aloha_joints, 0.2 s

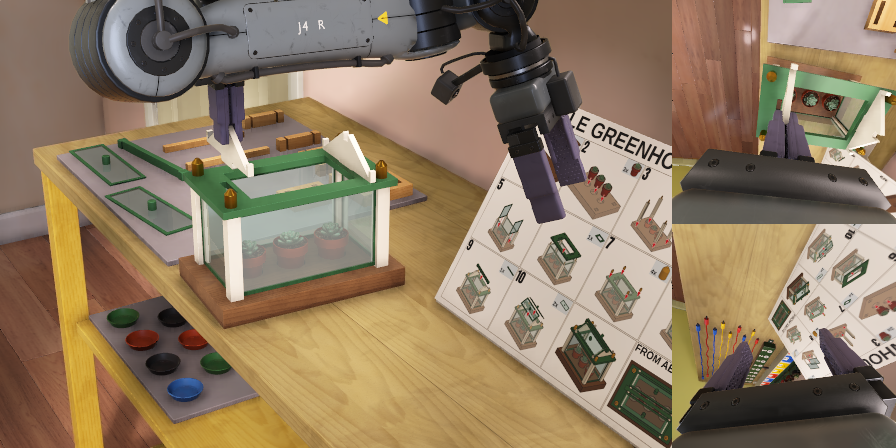R joints -13 20 -15 113 22 -81 34, 405 -304 262, 32 -22 -92, 56 83 0, 94. L joints -9 29 -70 121 -7 -91 5, 102 39 225, 1 1 -100, 96 28 1, 7. Torso joints 727. Base. Camera -17 -1251 688, 18 89 -42, 98 -20 0
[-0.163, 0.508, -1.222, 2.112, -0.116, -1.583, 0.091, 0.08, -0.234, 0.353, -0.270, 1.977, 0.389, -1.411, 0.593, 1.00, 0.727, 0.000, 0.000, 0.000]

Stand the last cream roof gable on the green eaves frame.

[-0.148, 0.471, -1.242, 2.049, -0.120, -1.553, 0.100, 0.00, -0.235, 0.351, -0.270, 1.977, 0.389, -1.410, 0.593, 1.00, 0.727, 0.000, 0.000, 0.000]
